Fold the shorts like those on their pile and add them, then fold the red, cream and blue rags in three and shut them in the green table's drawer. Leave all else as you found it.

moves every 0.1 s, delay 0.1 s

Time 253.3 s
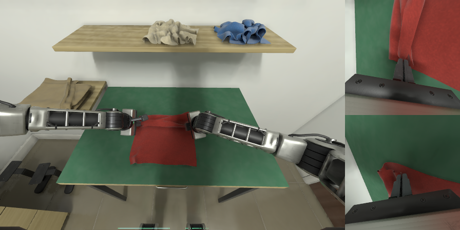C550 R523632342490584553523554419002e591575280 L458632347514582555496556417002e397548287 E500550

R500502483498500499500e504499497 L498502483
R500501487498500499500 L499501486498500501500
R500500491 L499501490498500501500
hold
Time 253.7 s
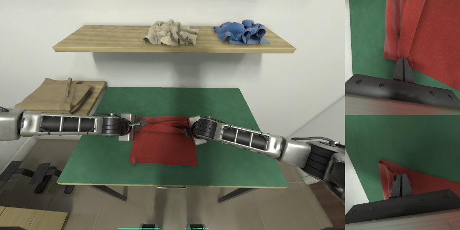C550 R522633336490585551523552418002e593576278 L457633340514584553496554416002e395548285 E500550

L499501499
R501500500
hold
L499500500
R501497504 L499497504501499500500
R501492510502500500500 L500493509502499500500
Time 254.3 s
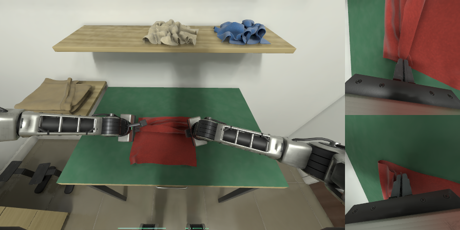C550 R522633335490586551523552418002e593576278 L457633340514584552496553415002e394548284 E500550

R501485517504500500500 L500486515504499500500
R502479523506500499500 L501479520506499500500
R502474526507500499500 L502474523507499500500
R502471526507500500500 L502472524507499499500
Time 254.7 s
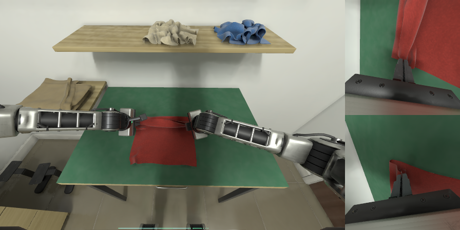C550 R523626343491582556524557421002e593574280 L458626346514580558498559419002e394547285 E500550

R502469524508500500500e502488509 L502471521507498499500e500489504
R502469520507500500500e503487509 L502470517507498499500
R503469516505499500500e504488508 L503468514506499500500
R503468514504499501500e504488507 L503468512504500500500
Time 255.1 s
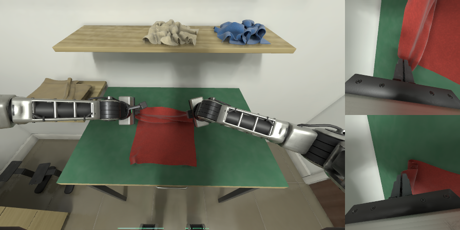C550 R524613352490576564524564427002e593570284 L459614354514574566500566425002e394542286 E500550

R503466513e504487507 L503466510503500500500
R503465511502500500500e503486507 L503466509503500500500
R503465510503499500500e503486507 L503465508
R503464510503499501500e504485507 L504464508502500500500
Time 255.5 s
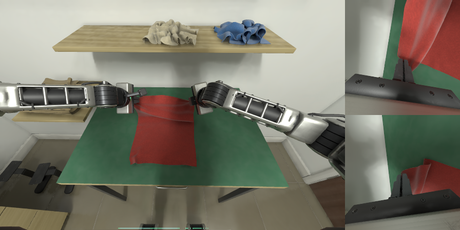C550 R525599357489574567524567430002e595564287 L460599359514571569500570428002e394536287 E500550

R504464509502500501500 L504464507503500500500
R503463508502500500500 L503464506503500500500
R503464506503499500500 L503464506503500500500
R503464506503499501500 L503463505503500501500
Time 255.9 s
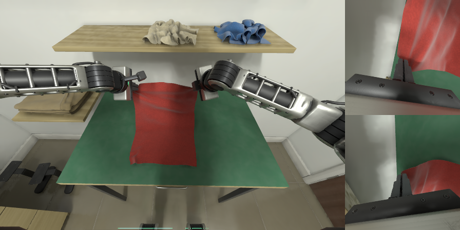C550 R526583361488571569524570433002e596558290 L462584362514568572500572431002e393530287 E500550

R504464505e502483506 L504464504
R503464504501500500500e502481507 L503464503501500500500
R502464503 L502465503
R502465503 L502465502e503482500
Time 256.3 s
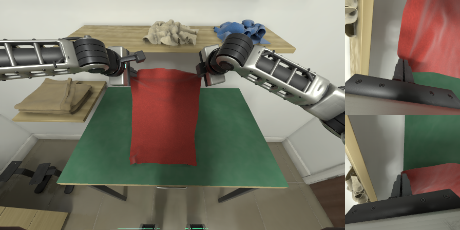C550 R528568363487569571524572435002e597551292 L463568363514567573499574433002e393523287 E500550

R503465503 L503465503e503481500
R503465503 L503465502e504482500
R503465502 L503465502
R503464502 L502464502
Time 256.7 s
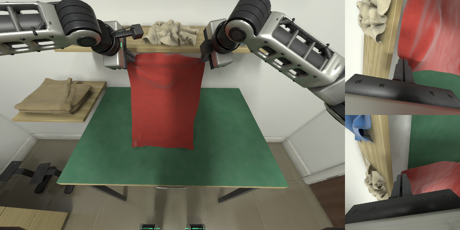C550 R529553364487569571524572434002e596544295 L464553364514567573499574433002e394516287 E500550

R503464502 L502464502
R502464502 L502464502
R502464502 L502464502
R502465502e495477505 L502465501
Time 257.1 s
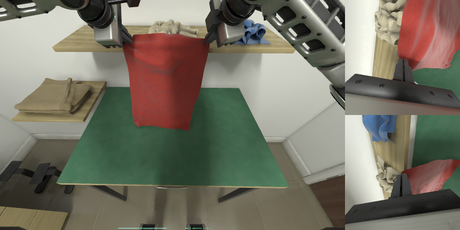C550 R530538365487569571524572434002e593537298 L465538365514567573500574433002e396510287 E500550

R502466501 L502466501
R502469500 L502469501e507484499
R502477500 L502476500
R501485500 L501485500
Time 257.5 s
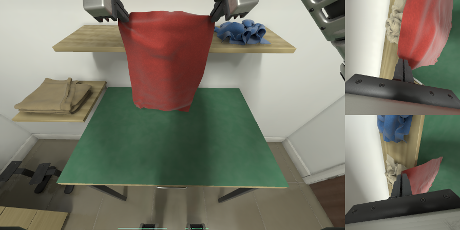C550 R531524365487569571524572434002e591528300 L466524365514567573499574433002e399504287 E500550

R500492500 L500493500
hold
hold
hold
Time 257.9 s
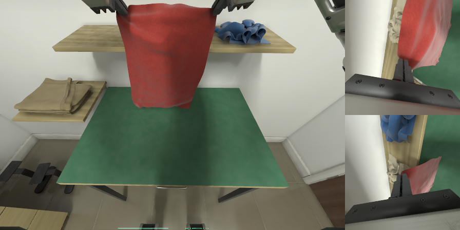C550 R531521365487569571524572434002e590526300 L466521365514567573499574433002e400502286 E500550

L500500500
hold
hold
hold
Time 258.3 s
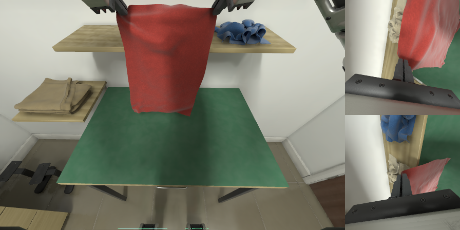C550 R531521365487569571524572434002e590526300 L466521365514567573500574433002e400502286 E500550

hold
hold
hold
hold
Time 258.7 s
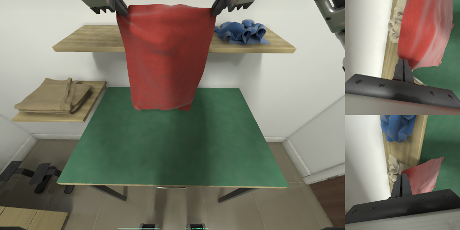C550 R531521365487569571524572434002e590526300 L466521365514567573500574433002e400502286 E500550

hold
hold
hold
hold
